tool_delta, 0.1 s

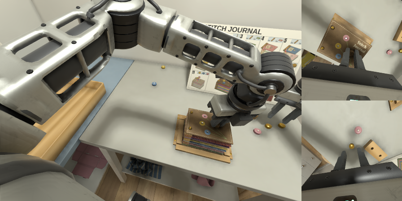R 458 378 284, 0 100 0, -83 0 56, 34. L 209 341 235, -1 98 18, 100 0 7, 14. Base. Head 25 46. Camera 442, 0 72 70, 100 0 0

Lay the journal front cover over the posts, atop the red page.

R500500506 L500500501500500500486 B500500500
